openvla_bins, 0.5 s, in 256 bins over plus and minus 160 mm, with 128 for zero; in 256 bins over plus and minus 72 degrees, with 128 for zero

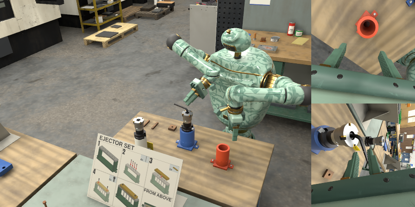R 166 -10 1516, -68 72 -14, -46 -57 -67, 20. L 362 139 1349, 5 86 50, 1 -50 86, 74. Base. Camera 1035, -6 -85 -52

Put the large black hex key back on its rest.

111 141 125 127 115 121 46 128 128 128 128 128 128 171 128 128 128
